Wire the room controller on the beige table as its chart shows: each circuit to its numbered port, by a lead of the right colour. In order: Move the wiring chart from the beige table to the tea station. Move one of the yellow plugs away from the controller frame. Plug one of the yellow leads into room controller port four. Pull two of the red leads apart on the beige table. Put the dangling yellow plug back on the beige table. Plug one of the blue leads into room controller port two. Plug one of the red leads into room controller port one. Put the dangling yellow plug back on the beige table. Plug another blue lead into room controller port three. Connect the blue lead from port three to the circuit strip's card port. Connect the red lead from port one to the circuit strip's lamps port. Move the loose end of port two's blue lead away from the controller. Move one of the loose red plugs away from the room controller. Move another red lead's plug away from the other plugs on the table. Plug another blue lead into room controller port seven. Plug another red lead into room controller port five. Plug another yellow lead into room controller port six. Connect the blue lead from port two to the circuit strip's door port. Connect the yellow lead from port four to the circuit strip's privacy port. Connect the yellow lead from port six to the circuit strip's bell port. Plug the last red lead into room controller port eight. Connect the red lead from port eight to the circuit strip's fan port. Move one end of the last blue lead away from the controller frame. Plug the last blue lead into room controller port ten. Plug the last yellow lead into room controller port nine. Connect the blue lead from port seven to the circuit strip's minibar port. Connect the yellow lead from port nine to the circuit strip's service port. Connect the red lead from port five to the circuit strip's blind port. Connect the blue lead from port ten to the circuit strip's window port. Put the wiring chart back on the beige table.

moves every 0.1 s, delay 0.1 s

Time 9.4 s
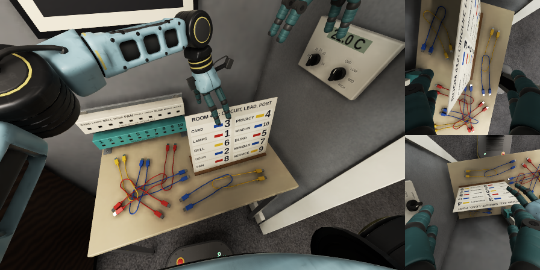C551 R554528339500600500401500484112t519434631i519566631m481566631r481434631e590504279 L507583343524597498543487411112t519566631i519434631m481434631r481566631e443531291

B538498459
B529498468
B518499480
hold
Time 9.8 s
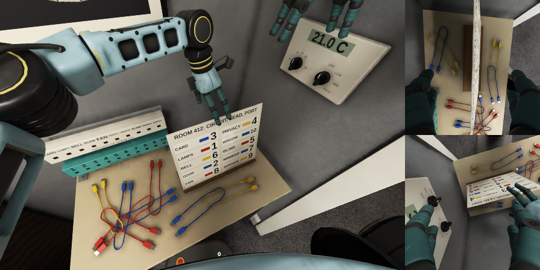C551 R554527338500600500401500483112t519434631i519566631m481566631r481434631e589504276 L507582342524597498543487411112t519566631i519434631m481434631r481566631e441531287

hold
hold
hold
L500501501
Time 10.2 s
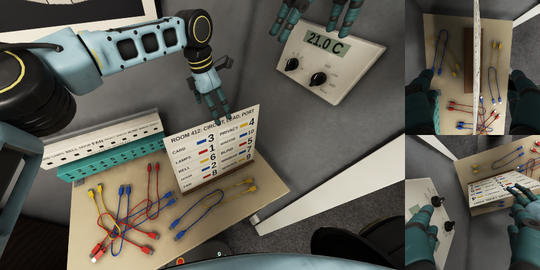C551 R554527338500600500401500483112t519434631i519566631m481566631r481434631e589504279 L507582343524597498543488411112t519566631i519434631m481434631r481566631e441531289

hold
hold
hold
hold
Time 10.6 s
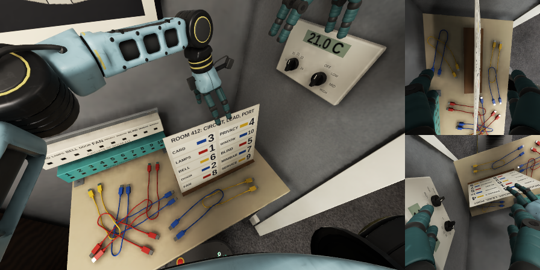C551 R554528339500600500401500484112t519434631i519566631m481566631r481434631e589504278 L507582342524597498543487411112t519566631i519434631m481434631r481566631e441531287

hold
hold
hold
L501508498t500492500i500508500m500508500r500492500
